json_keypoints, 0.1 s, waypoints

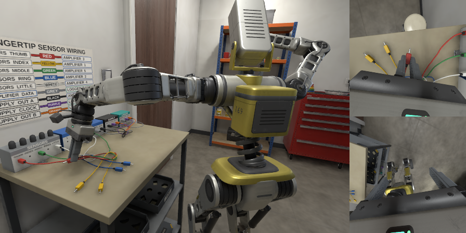R 290 -180 352, 0 0 -100, 0 -100 0, 110. L 2 651 80, -18 25 -95, 80 60 0, 12. Base. Camera -596 425 388, 94 -20 -27, -20 -98 4
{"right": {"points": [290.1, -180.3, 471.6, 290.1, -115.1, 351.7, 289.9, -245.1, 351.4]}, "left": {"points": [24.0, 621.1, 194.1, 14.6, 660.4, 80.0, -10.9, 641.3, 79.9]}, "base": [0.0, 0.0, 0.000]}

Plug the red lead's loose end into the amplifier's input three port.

{"right": {"points": [290.3, -180.3, 471.7, 290.3, -115.0, 351.9, 290.1, -245.0, 351.6]}, "left": {"points": [62.5, 619.2, 225.1, 56.5, 657.2, 111.0, 38.2, 648.9, 110.9]}}
